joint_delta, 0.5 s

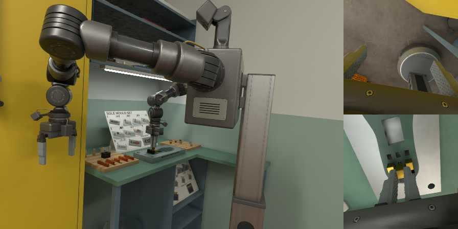R joints 87 45 -113 107 -66 -9 77, 462 -328 84, 0 0 -100, -96 28 0, 12. L joints 102 45 -119 99 -69 5 143, 520 362 170, 0 0 -100, 0 -100 0, 110. Torso joints 869. Base. Camera -79 934 409, 32 -94 -9, -94 -33 8

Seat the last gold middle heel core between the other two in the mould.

R497500500496504498496488 L500500500501500500501500 B500500500
